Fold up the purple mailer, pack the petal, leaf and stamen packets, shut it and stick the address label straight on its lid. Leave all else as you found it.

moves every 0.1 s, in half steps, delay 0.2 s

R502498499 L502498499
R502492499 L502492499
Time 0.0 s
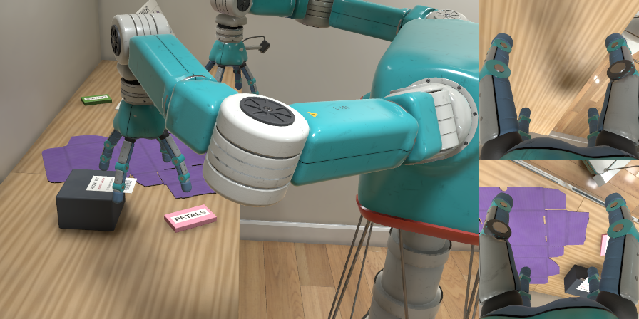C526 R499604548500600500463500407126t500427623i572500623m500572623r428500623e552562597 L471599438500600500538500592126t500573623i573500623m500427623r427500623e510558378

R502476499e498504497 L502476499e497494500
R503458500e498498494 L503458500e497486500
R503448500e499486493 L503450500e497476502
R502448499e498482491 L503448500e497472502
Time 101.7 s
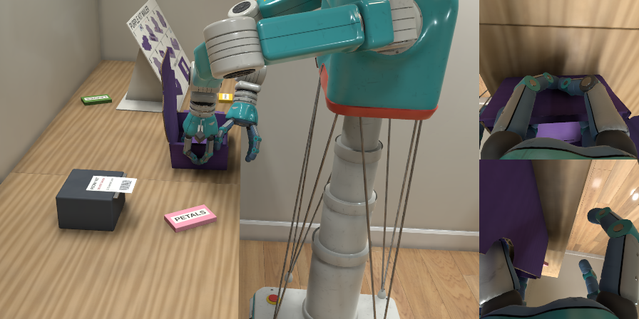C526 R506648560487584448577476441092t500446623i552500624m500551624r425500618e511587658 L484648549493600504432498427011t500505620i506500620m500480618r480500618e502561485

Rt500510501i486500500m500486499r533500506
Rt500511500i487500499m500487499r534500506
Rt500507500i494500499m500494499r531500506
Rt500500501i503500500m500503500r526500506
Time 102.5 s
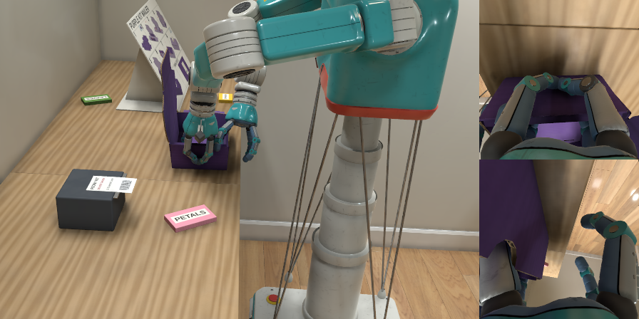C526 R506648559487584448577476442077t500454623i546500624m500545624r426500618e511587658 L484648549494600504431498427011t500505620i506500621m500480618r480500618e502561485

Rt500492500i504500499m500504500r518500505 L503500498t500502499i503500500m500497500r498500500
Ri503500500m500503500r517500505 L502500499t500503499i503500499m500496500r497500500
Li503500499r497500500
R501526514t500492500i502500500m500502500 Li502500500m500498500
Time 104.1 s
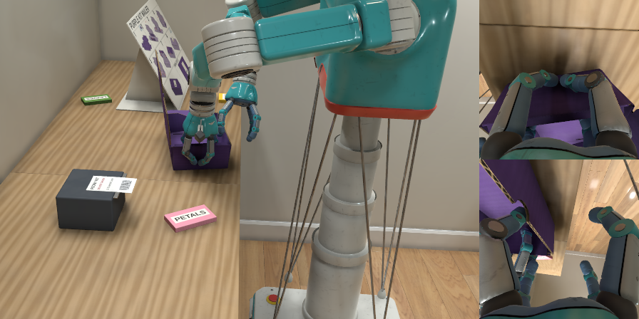C526 R506637569489586449575473439094t500446624i554500623m500554623r447500623e509579667 L484647549495600503432499427023t500511620i511500621m500475620r478500619e502561485

Lt500498499r506500499
Lm500503498r506500499
hold
Lr505500499
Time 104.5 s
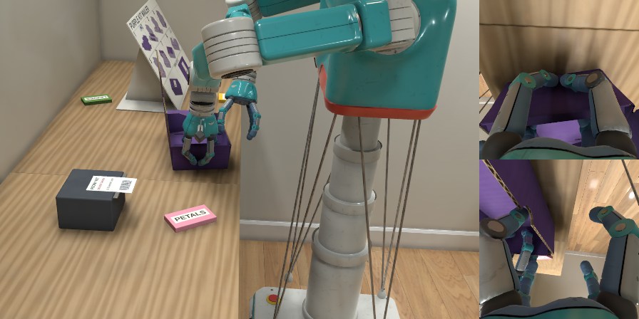C526 R505637569489586449575473439095t500446624i554500623m500554623r446500623e509579667 L484648549495600503432499427021t500511620i511500621m500477619r483500619e502561485

R502496509 Lt500498499r505500498
R500494526 Lm500501500r506500498
R499494528
Lm500500501r506500497
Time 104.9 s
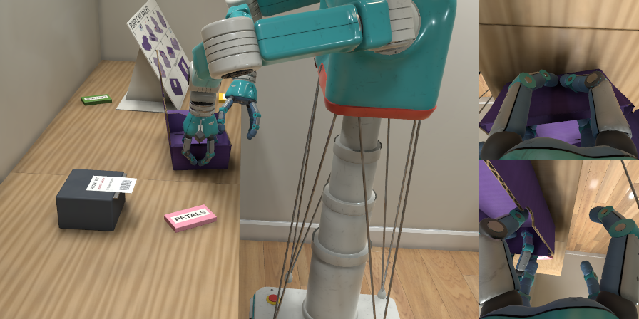C526 R505636571489586450575473439095t500446624i554500623m500554623r446500623e509579669 L484648549495600503432499427020t500511620i511500621m500477618r484500619e502561485

L502498499m500499500
Lt500497499r506500497
hold
Lm500499500r507500496
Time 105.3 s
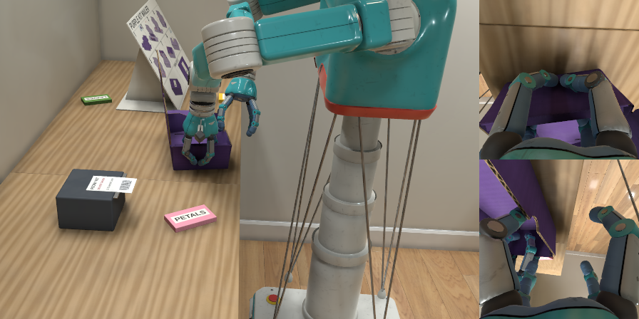C526 R505636573489586449575473439095t500446624i554500623m500554623r446500623e510578671 L484648549495600503432499427021t500511620i511500621m500476618r485500619e502561485

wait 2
Lm500501500
Lm500503500r508500496
Lt500497498m500505500
hold
R501496502 L502496499t500500499i503500500m500503500r507500496
R502494509 L503482500499500498500t500516501i519500502m500489503r494500500
R501492517 L501464502498500497500t500521501i522500502m500481504r487500502
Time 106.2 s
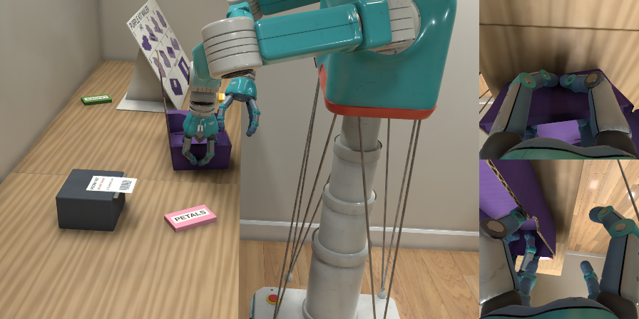C526 R505636573489586449575473439095t500446624i554500623m500554623r446500623e510578671 L484648549495600503432499427019t500511620i511500621m500479619r485500619e502561485

R500490526 L500446503496500495500t500526501m500482503r482500503
R499488528 L498440504496500495500t500520500m500492501r484500503
R501490524 L498446504496500495500t500514499i505500500m500501500r488500502
R502488522e502484519 L500458500t500503501i498500500m500502500r498500502
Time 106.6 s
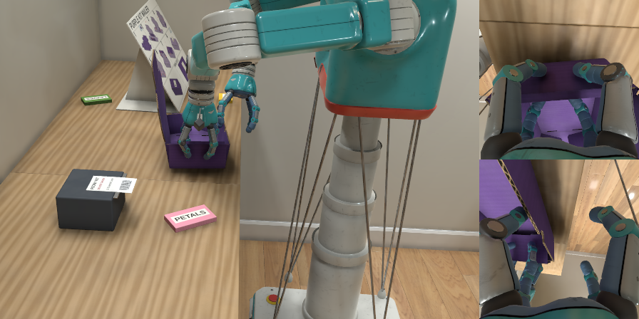C526 R505634578489586449575473439095t500446624i554500623m500554623r446500623e511577676 L484638549498600501432499427062t500538622i532500623m500462623r469500621e501555485

R501474524 L504474489499500498500t500489500i489500497m500511498r512500498
R499456531 L507488479t500478497i477500492m500522493r526500492
R500450536 L507494474t500496501i504500501m500500501r498500501
R502454532 L507498477t500503502
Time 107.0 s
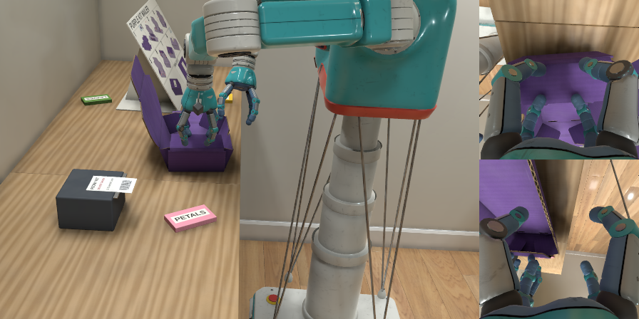C526 R505629583489586449575473439095t500446624i554500623m500554623r446500623e511572682 L485632547500600500432500427046t500532621i523500620m500472621r475500620e502551483

R502472519 L504510486i515500504r486500504
L503522495t500502501m500492502r491500502
L502530496m500493501r493500501
R499498498 L502536493m500493502r492500502
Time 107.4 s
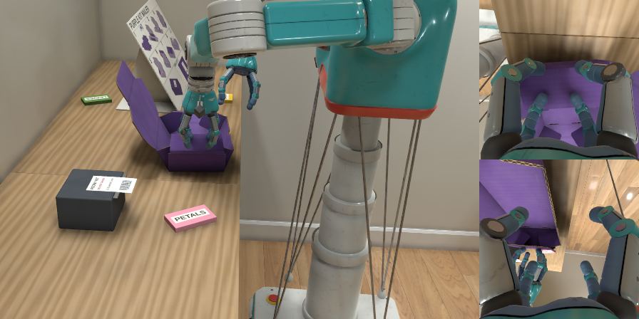C526 R505623588489586449575474439095t500446624i554500623m500554623r446500623e512567687 L485632545499600501432500427052t500535623i533500623m500469622r470500622e503551480

L503542488m500492503r491500503
L503546488m500492504r490500504
L504546482m500491505r489500504
R498500497502500499500 Lr488500504
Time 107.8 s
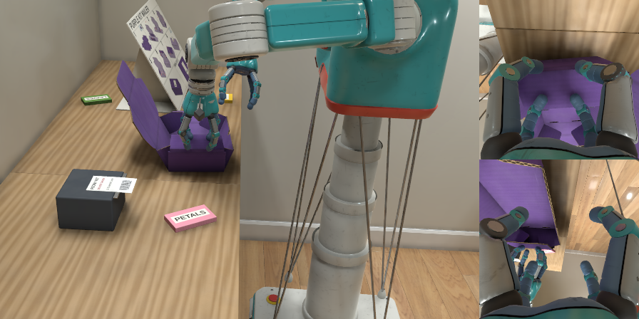C526 R505623588489585449575474439095t500446624i554500623m500554623r446500623e512567686 L485633546498600504431502428053t500534623i534500623m500468620r470500620e504553479

L504544479m500490506r487500505
Lm500489506r486500505
R496498498 Lr485500505
Lm500488506r484500505
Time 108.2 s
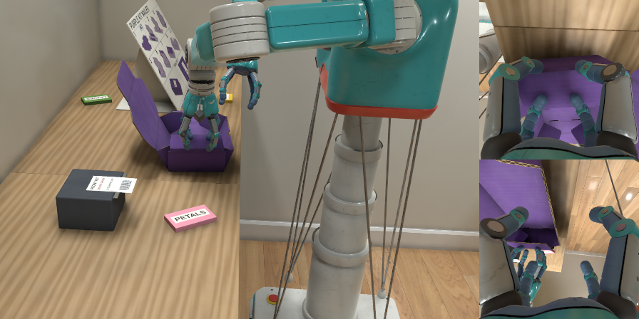C526 R505623588489586450575474439095t500446624i554500623m500554623r446500623e512567686 L485633546498600505431503428053t500534623i534500623m500468620r470500621e504553479

Lm500489506r484500505
Lr485500504
R495498497
R492498496 Lm500495504r494500501
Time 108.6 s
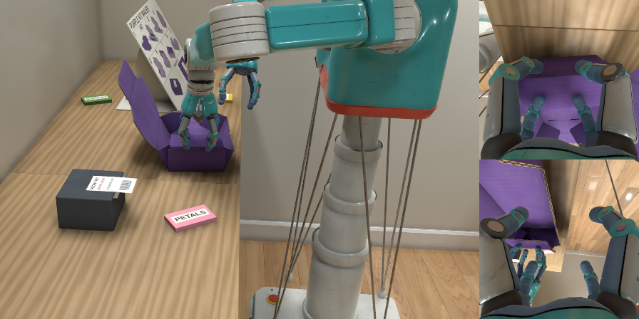C526 R505623588489586450575474439095t500446624i554500623m500554623r446500623e512567686 L485634546498600505432503427060t500534623i534500623m500461623r459500625e504553479

R493498495 Lm500497504r497500501
Lm500499504r500500501
Lm500500503r502500500
Lm500501503r504500500
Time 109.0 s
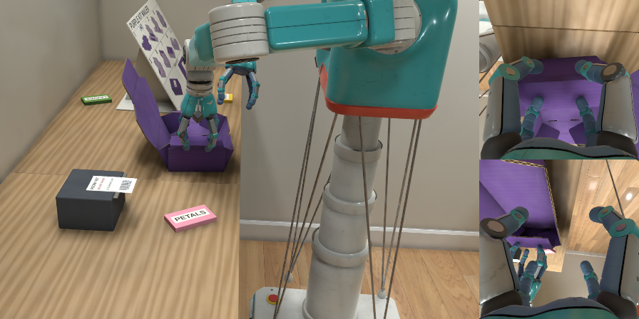C526 R504623588489586450575474439095t500446624i554500623m500554623r446500623e512567686 L484634546499600506432504427061t500534623i534500623m500460624r457500625e504553479

L509536483489500499500t500494500i494500500m500507501r505500499
L509522485496500498500t500488500i488500500m500514500r511500499
L507504489503502500500i489500500m500514499r512500498e504494492
L504484499510502503500t500494500i494500500m500515499e507488487
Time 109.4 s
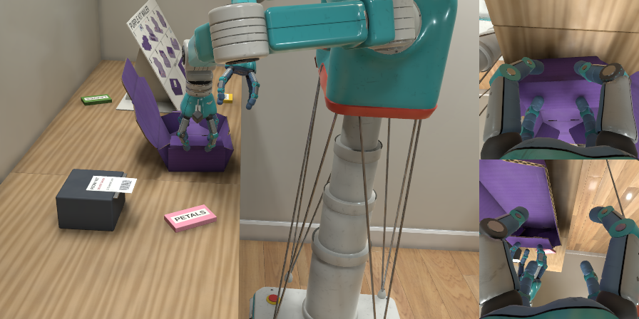C526 R504623588489586450575473439095t500446624i554500623m500554623r446500623e512567686 L485634546500600507432506427055t500529623i530500623m500461624r457500624e505553478

L501460507510500503500t500498500i497500500m500509499r514500499
L500432513m500507499r511500500
L500424510t500496499i494500498m500506498r504500499
L501432507496500501500t500499500i499500500m500502500r499500500
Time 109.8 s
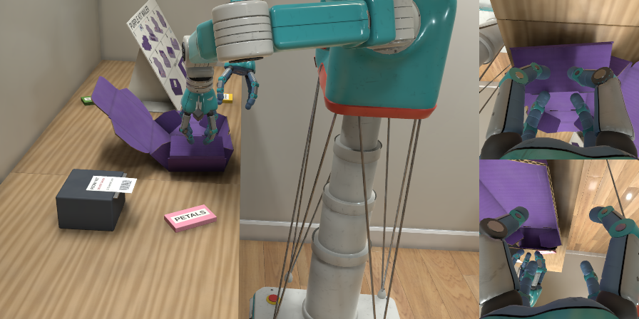C526 R504623587489586450575474439095t500446624i554500623m500554623r446500623e512567686 L485626546500599514432510427035t500523623i523500623m500474624r473500623e506549474

L501450504493500501500m500501500r503500500
L500474503t500502500
L501492502m500501500
Li501500500
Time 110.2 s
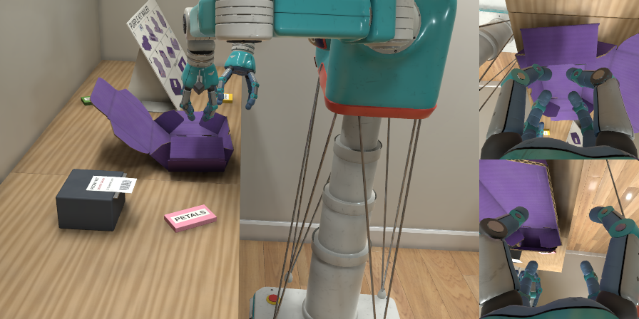C526 R504623588489586450575474439095t500446624i554500623m500554623r446500623e512567686 L485615547499599510432507427032t500522623i522500623m500477623r475500623e506543476

hold
R494500499503498500500t500507500i495500500m500494500r506500500 L501498502
R472506497510496497500t500513500i488500500m500488500r512500500 L499500506
R444512490518494494500m500488500r512500500e475474456 L497502510497498500500
R416518487528492491500i488500500m500488500r512500500 L497504512
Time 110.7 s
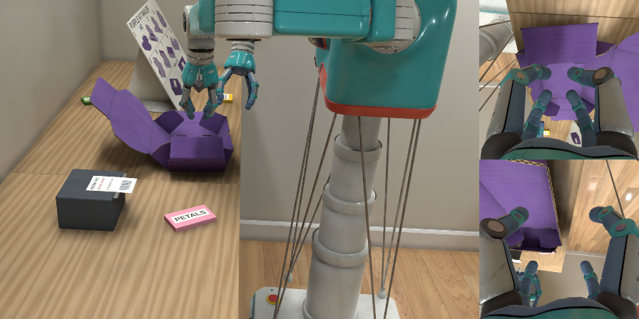C526 R503623587490587451575474439089t500449624i552500623m500551623r449500623e511566684 L485615548499599510432507427032t500523623i522500623m500477623r477500623e506543476

R403528487533492490500t500503500i495500500m500495500r505500500 L497504515497496500500
R416544487527492489500t500504500i495500500m500495500r505500500 L496504518497496500500
R437562491519494492500t500505500i496500500m500497500 L495504519494496499500
R469578496510496497500t500504499i493500499m500493499r507500499 L496504521494496499500
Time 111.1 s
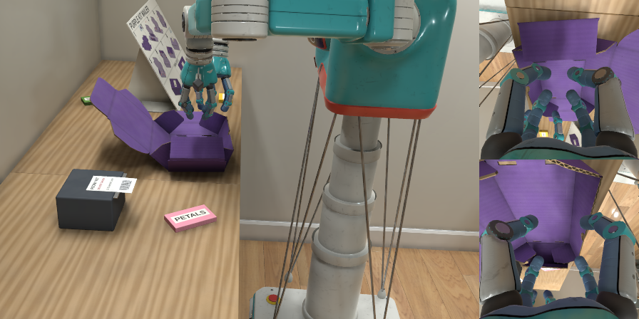C526 R485629585499595469577481439067t500459624i540500623m500540623r460500623e505563667 L484617551500600508433506426032t500523623i523500623m500477623r477500623e504544480

R492580499i499500500m500499500r501500500 L498504520496496501500
R501560502t500501500i499500500m500499500r501500500 L498504517498496501500
R503540500i501500500m500501500r499500500 L496502514498496501500
R502530499 L497502510497498500500
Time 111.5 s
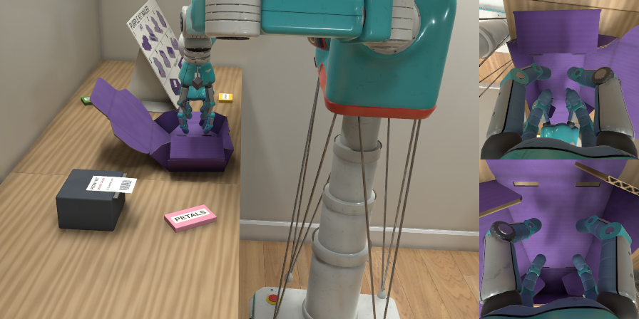C526 R479646584503597476578482440059t500463623i536500623m500535623r465500623e506572660 L483618555500600505436504423032t500523623i523500623m500477623r477500623e501545486

R502524499 L499500508
L501500504
R504520502i501500501
Rt500497501
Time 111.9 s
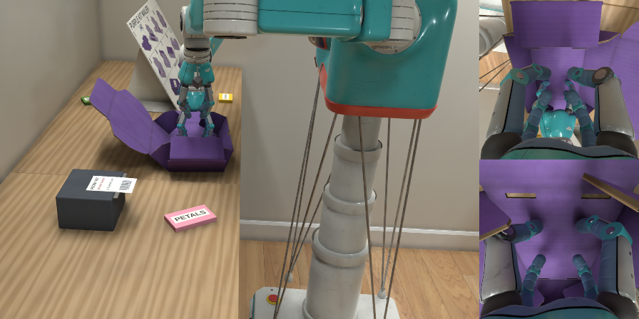C526 R478650584501597476578484440057t500465622i536500622m500536623r464500623e506574659 L482619557500600504437503423032t500523623i523500623m500477623r477500623e500545488

Ri501500502
hold
Rt500496502i502500502
L497498500
Rt500495502
Ri502500502 L497498500
Ri502500503
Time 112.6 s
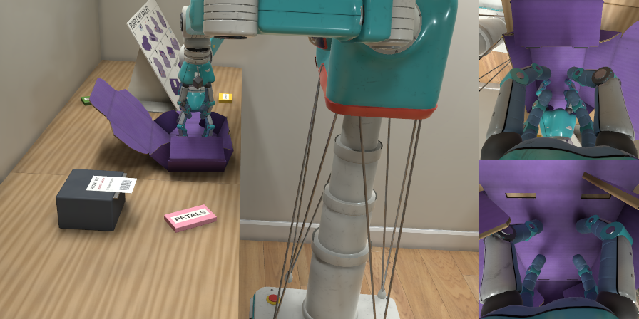C526 R478650584501597477578485439057t500465622i536500622m500536623r464500623e506574658 L482619557500600504437503423032t500523623i523500623m500477623r477500623e500545488

Rt500494502i503500503
L497500500
L498514501
Rt500493502 L500532503497500500500
Ri504500502 L498544501e494518518
L498548501494500499500e493520521
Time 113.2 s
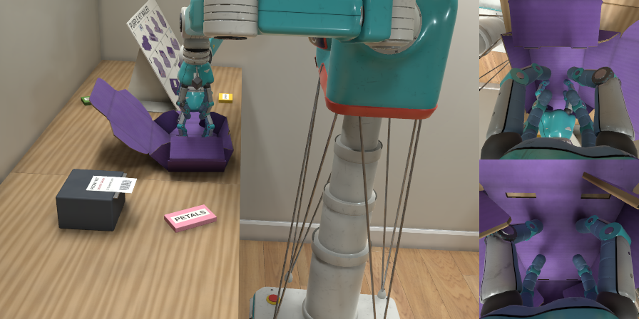C526 R478649584502597477578484440057t500465623i535500623m500536623r464500623e506574658 L482621557500600503437502423032t500523623i523500623m500477623r477500623e500547489

Rt500492501 L501542494
L502538486494500499500
Ri505500502 L501526472494498499500
Rt500491502 L503514459494500499500
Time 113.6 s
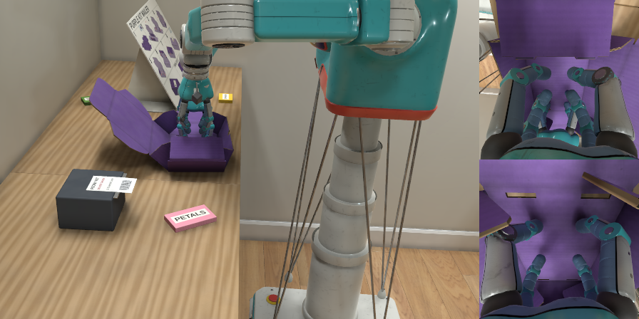C526 R478649584502597477578484440057t500465623i535500623m500536623r464500623e506574658 L482631556500600500437500423032t500523623i523500623m500477623r477500623e499552492

L506508452494500499500
L505508451492500499500
Rt500490502i506500502 L503510452
L503516455497500500500
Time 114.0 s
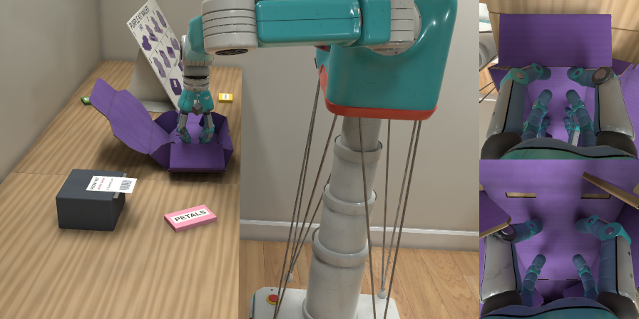C526 R478649584502597477578484440057t500465623i535500623m500536623r464500623e506574658 L483635547500600495437497422032t500523623i522500623m500477623r477500623e501552486

L504520456t500500501
L504522456
Rt500489501i507500502 L504520456508500501500
L507522454514500502500
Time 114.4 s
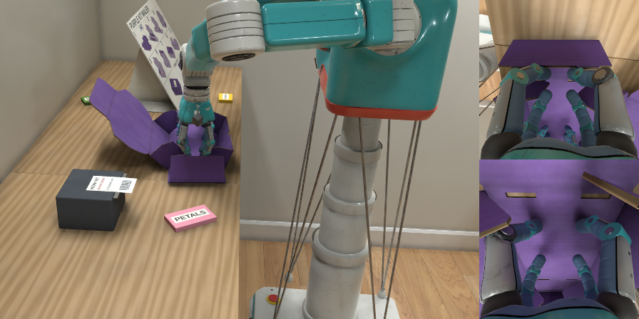C526 R478649584502597477578485440058t500465623i535500623m500536623r464500623e506574658 L484638538500600493437495422031t500523623i522500623m500478623r477500623e504553479

L506520452517500502500t500500499
Rt500488502i507500503 L505518455520500502500m500498500
Ri508500503 L503518462522500503500m500499500
L501520469521500501500e533506458
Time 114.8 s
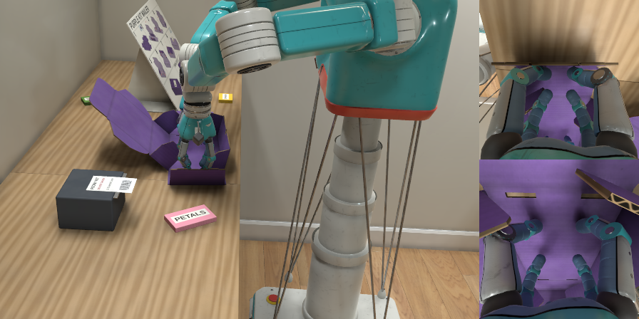C526 R478649584502597477578484440058t500465622i535500623m500536623r464500623e506574658 L485643528500600504437503422031t500522623i522500623m500478623r477500623e511555467

Rt500488502 L502522473520500502500t500501501e530506467
L501520476520500502500
L501498492t500502501
Ri509500503 L496464511
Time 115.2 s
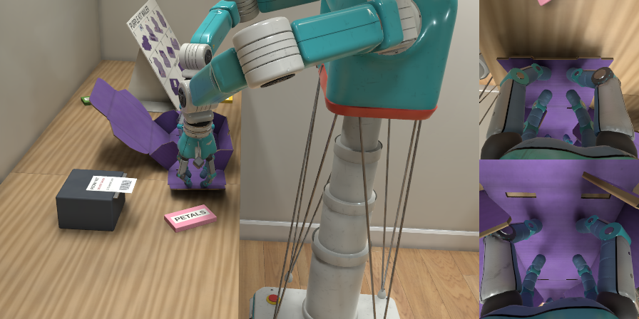C526 R478649584502597477578484440058t500464623i535500623m500536623r464500623e506574658 L486647522498598520437514424031t500522623i522500623m500477623r477500623e518556458

L493430533496500501500
L493410546489500499500
Rt500489502 L491404563482500496500t500499500
Ri510500502 L490414574476500496500t500499500e444450577
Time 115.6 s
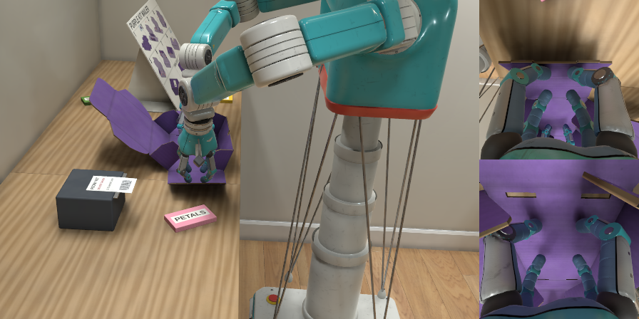C526 R478649584502597477578484440059t500464623i535500623m500536623r464500623e506574658 L485638526497598520437514424032t500523623i522500623m500477623r477500623e517550460

L490428571475500497500e446454583
L494446553480500498500
Rt500490501 L496468531489500499500
L499488511494500499500
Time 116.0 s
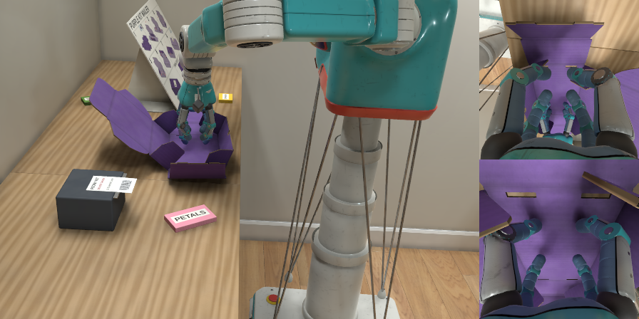C526 R478649584502597477578484440059t500464623i536500623m500536623r464500623e506574658 L484620540499600504437502422031t500522623i522500623m500477623r477500623e506541475

Ri511500502
hold
Rt500491502
hold
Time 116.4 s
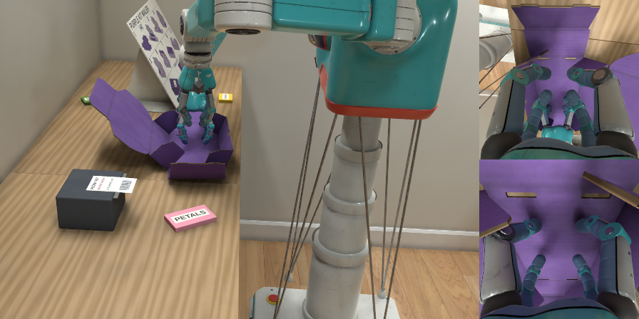C526 R478649584502597477578484440059t500464623i536500623m500536623r464500623e506574658 L483618542500600500437500422031t500522623i522500623m500477623r477500623e505540478

L493502501500500497500
L475514504502500493500
Ri512500502 L457526506501500489500
L438538505502500483500
Rt500492501 L434546506502500483500
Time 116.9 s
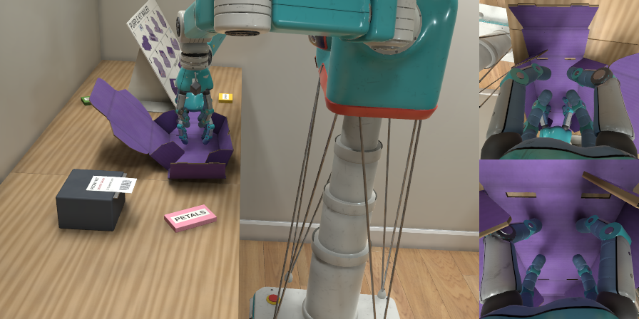C526 R478649584501597477578485440059t500464623i536500623m500536623r464500623e506574658 L480620542503600501437502422031t500522623i522500623m500477623r477500623e504543480

L455548505501500489500
L480544503499500496500
Rt500492502 L493540501
L497538500
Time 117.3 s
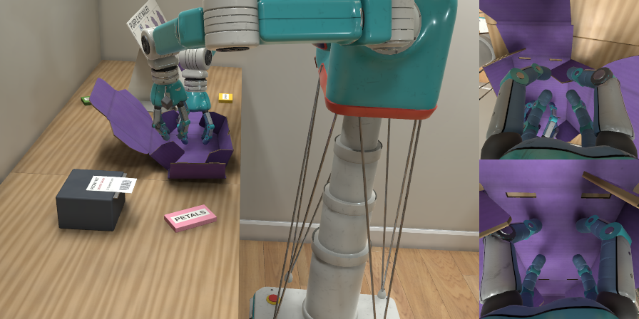C526 R478649584502597477578484439059t500464623i536500623m500536623r464500623e506574658 L469630544514599501438510422031t500522623i522500623m500477623r477500623e500553488

Ri513500502 L499536498
L505540496r496500503
L508536494499500496500r490500507
Lr495500503
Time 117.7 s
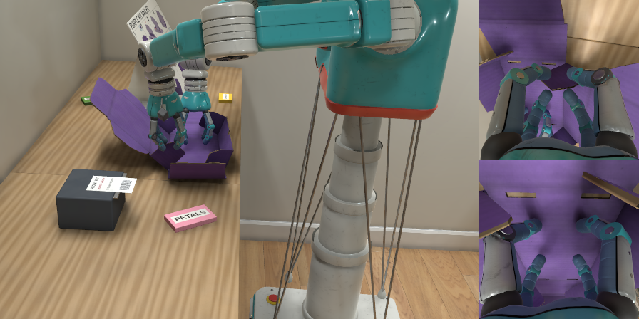C526 R478649584501597477578485440059t500464623i536500623m500536623r464500623e506574658 L468636544512599502438509422031t500522623i522500623m500477623r485500619e500557489

Rt500493501 L498496501r499500500
hold
hold
Rt500493502 Lt500498500i498500500m500501500r502500500
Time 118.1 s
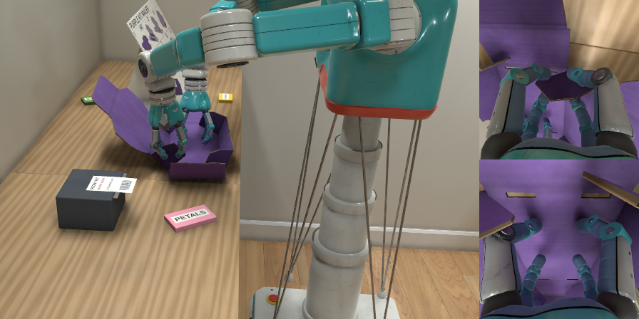C526 R478649584501597477578485439059t500464623i536500623m500536623r464500623e506574658 L469640544514599502438510422031t500522623i522500623m500477623r477500623e500558489

Ri514500502 Lt500494500i495500500m500504500r505500500
hold
Lt500494500i495500500m500505500r505500500
Lt500494500i495500500m500505500r505500500
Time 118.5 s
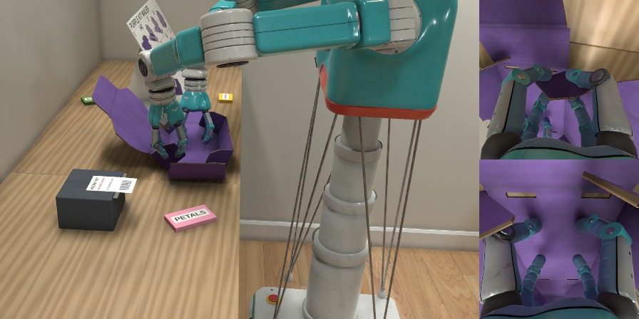C526 R478649584501597477578485439059t500464623i536500623m500536623r464500623e506574658 L469639544514599502438510422024t500518623i519500623m500480623r481500623e500558489

Lt500494500i495500500m500505500r505500500
Lt500494500i495500500m500505500r505500500
Rt500494501 Lt500494500i494500500m500505500r506500500
Lt500494500i494500500m500505500r506500500
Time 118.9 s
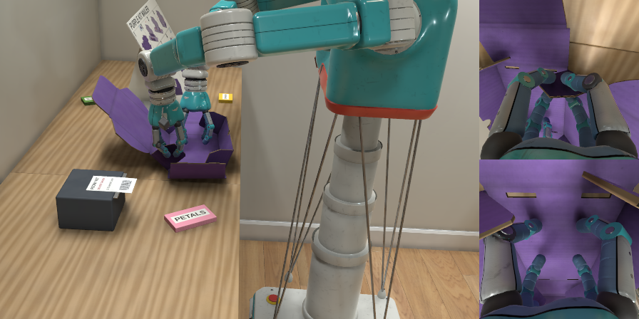C526 R478649584501597477578485439059t500464623i536500623m500536623r464500623e506574658 L469639544514599502438510422012t500511624i514500623m500485623r486500624e500558489

Lt500494500i494500500m500505500r504500500
Rt500494502i515500503 Lt500500499i494500499m500505500r501500499
Lt500498498i496500498m500503499r504500498
Lt500487492i484500490m500514491r518500490
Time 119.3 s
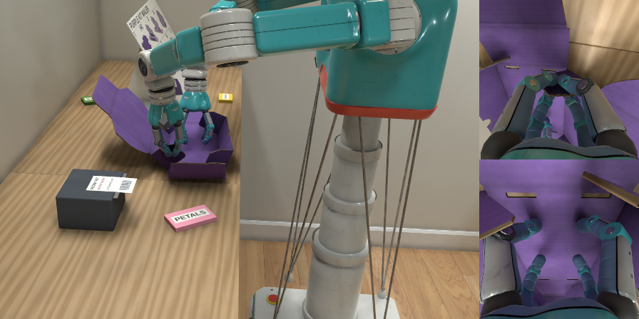C526 R478649584502597477578484439059t500464623i536500623m500536623r464500623e506574658 L469639544514599502438510422004t500507625i509500624m500489624r488500625e500558489

Lt500478486i474500480m500525481r529500480
Ri515500502 Lt500475482i468500473m500530475r534500473
Li469500475m500529477
Rt500494501 Li470500475
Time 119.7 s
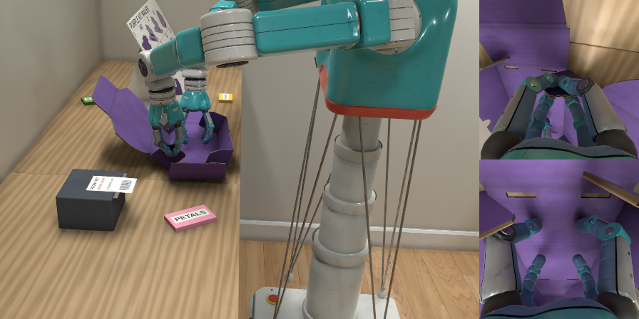C526 R478649584502597477578484439058t500464623i536500623m500536623r464500623e506574658 L469640544514599502438510422000t500506623i507500623m500492622r490500623e500558489

Ri516500502 Lt500477483
hold
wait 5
L508500497500500516500
L516504498500500533500
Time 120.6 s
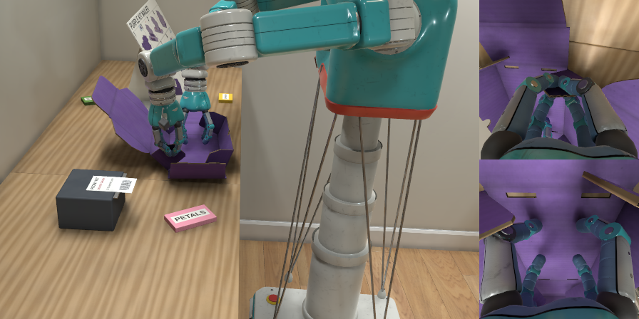C526 R478649584502597477578484439058t500464623i536500623m500536623r464500623e506574658 L469640544514599502438510422000t500506623i507500623m500492622r490500623e500558489

Ri517500501 L522506498501500537500
L522510498503498536500
L520512497506498533500
L521516494509500531500
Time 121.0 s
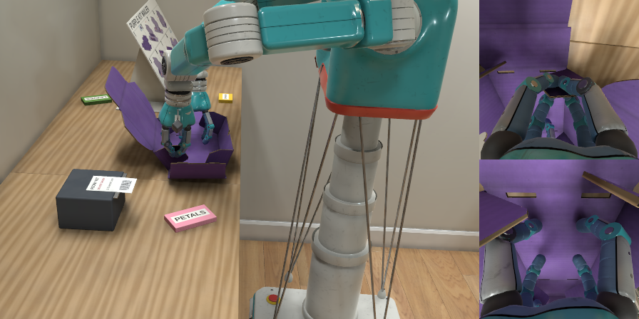C526 R478649584502597477578484439058t500464623i536500623m500536623r464500623e506574658 L472640544488599504437495422000t500505623i507500623m500492622r491500623e502554483

L521518494509500528500
L519520492510498525500
L519522492511498514500e514522476
Ri517500502 L517520489513500500500
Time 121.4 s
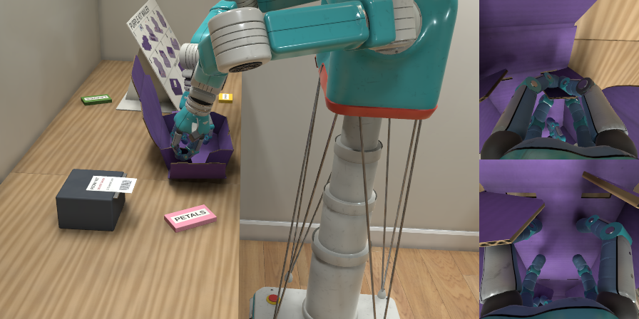C526 R478649584501597477578484439058t500464623i536500623m500536623r464500623e506574658 L476642544466593511439487422000t500505623i507500623m500492622r490500623e505557476

L517522489513500494500
L517522489509498493500i470501475m499529476r533501474
L512520493493496491500
Ri518500502 L508516497474492490500t500479485i470501475m499530475r533501474
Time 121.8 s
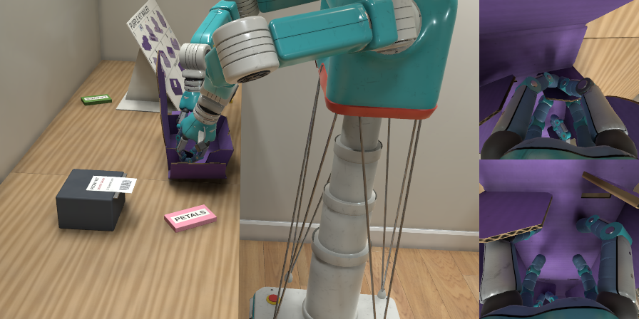C526 R478649584501597477578484439058t500464623i536500623m500536623r464500623e506574658 L478644544465592519437492422000t500504622i507500623m500491623r490500623e508559473

L506514501467490490500
L503512500468490492500
L503510498478494494500e482500545
Rt500495501 L503510495491496495500e492500522
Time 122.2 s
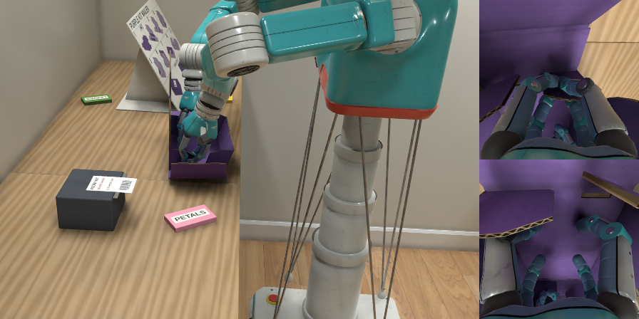C526 R478649584501597477578484439058t500464623i536500623m500536623r464500623e506574658 L478645544467595498440478423000t500505623i507500623m500492622r490500623e502558483

hold
hold
R507520505498502497500 L502512496498500497500
R509518508498504497500 L503512498496502495500i470501476m499529476r532501474
R513516510499506498500 L503510500496502495500i470501476m499529476r532501474
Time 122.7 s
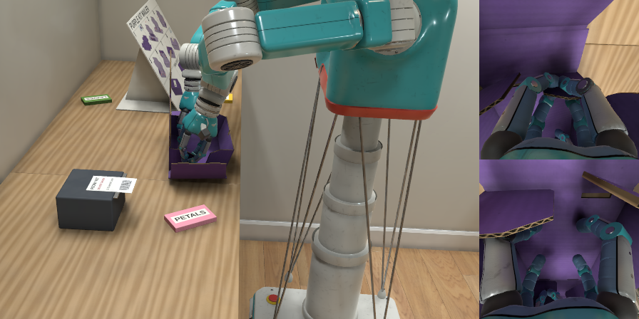C526 R478649584502597477578484439058t500464623i536500623m500536623r464500623e506574658 L478645545468595495441476423000t500505623i507500623m500492622r490500623e501558486

R515516513499506498500 L502510503498504497500i470501476m499529476r532501474
R515516513499506498500i518500502 L504510505i470501475m499529475r532501474
R515514513498506497500 L503510508499504496500i470501476m499529476r531501475
R515514513499506496500 L505510509499506496500i470502475m499529475r531502475
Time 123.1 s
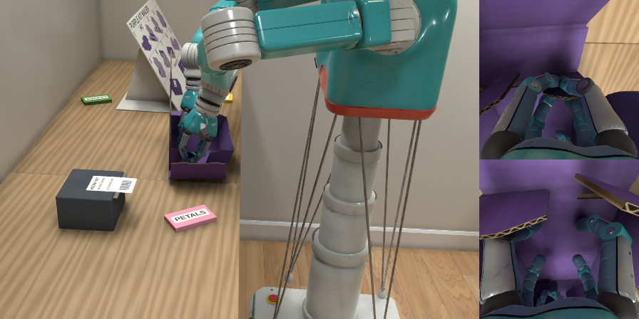C526 R479649585500597476576484437060t500462623i537500623m500536623r464500623e506573660 L478645545468595495439475425000t500505623i507500623m500492622r491500623e501557486

R511512514500506497500t500498501 L505510509i470502475m499529475r531502475
R510512513499506498500t500499501 L505510509498506497500i470502475m499529475r531502475
R510512513497506500500t500503499i499500500m500496499r504500499 L503510508498506497500i470502475m499529475r531502475
R510512513500506500500t500508498i488500498m500491498r509500498 L505510509499506496500t499477483i470502475m499529475r530502475
